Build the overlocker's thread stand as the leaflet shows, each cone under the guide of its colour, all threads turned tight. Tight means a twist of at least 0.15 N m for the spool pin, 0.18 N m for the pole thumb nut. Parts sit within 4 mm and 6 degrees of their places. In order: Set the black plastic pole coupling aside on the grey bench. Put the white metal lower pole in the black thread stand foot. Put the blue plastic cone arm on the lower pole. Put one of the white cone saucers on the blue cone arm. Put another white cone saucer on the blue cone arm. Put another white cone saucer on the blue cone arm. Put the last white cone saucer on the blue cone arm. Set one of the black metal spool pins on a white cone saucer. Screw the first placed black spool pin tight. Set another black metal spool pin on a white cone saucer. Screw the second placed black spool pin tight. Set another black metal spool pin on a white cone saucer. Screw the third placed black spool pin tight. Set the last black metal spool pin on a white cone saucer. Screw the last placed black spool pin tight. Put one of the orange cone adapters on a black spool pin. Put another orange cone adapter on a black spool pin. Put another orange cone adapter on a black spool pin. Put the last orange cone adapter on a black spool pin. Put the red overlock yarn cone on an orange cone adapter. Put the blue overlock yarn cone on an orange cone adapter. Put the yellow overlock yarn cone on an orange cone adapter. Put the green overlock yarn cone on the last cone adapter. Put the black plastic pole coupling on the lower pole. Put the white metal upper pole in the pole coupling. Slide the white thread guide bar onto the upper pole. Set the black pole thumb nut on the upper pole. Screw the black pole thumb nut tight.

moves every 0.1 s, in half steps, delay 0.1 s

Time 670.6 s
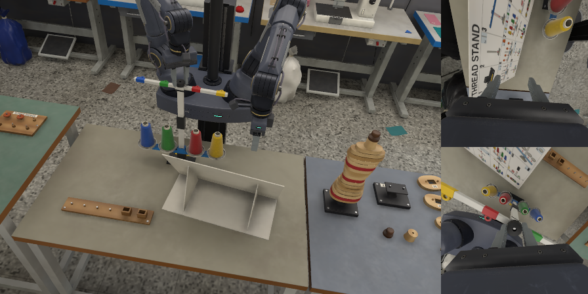C545 R475675508500600500408500461031e434602573 L542698460500600500514500599060e564608529

R499498502500586500500
R501498503500602500500
R501498503500610500500
R501498503500610500500e509498506
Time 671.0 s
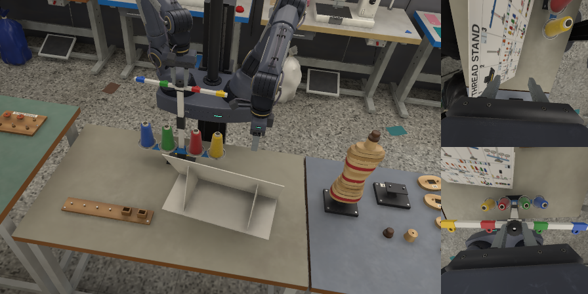C545 R475675508500600500402500520031e434601573 L542698460500600500514500599060e564608529

R499498502500610500500
R499498502500610500500
R499498502500612500500
R499498504500610500500
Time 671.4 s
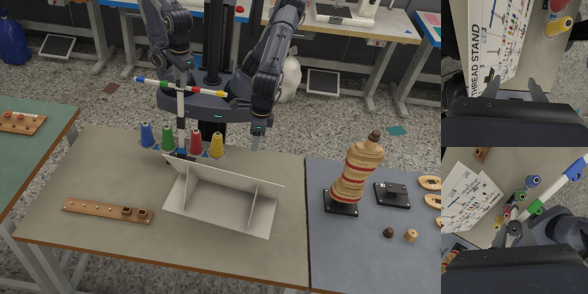C545 R475675508500600500448500586031e436601574 L542698460500600500514500599060e564608529

R500498504500612500500e510498506
R501498503500612500500
R501498503499610502500
R499498502500610500500
